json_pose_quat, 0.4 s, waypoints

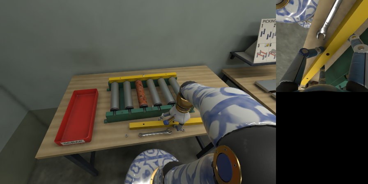R 286 -92 19, -1 1 -100, 100 -6 -1, 88, tips 0 -1 143, 67 39 147, -66 40 147. Base. Camera 21 139 555, 71 -10 -70, -14 -99 0
{"arm": {"position": [0.286, -0.092, 0.019], "rotation": [0.005, -0.728, -0.686, 0.001], "gripper": 0.088, "thumb": [0.000, -0.001, 0.143], "index": [0.067, 0.039, 0.147], "middle": [-0.066, 0.040, 0.147]}, "base": [0.000, 0.000, 0.000]}

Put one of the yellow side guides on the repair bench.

{"arm": {"rotation": [0.005, -0.728, -0.685, 0.000], "gripper": 0.093, "thumb": [0.000, -0.016, 0.144], "index": [0.067, 0.035, 0.147], "middle": [-0.067, 0.035, 0.148]}, "base": [0.000, 0.000, -0.001]}
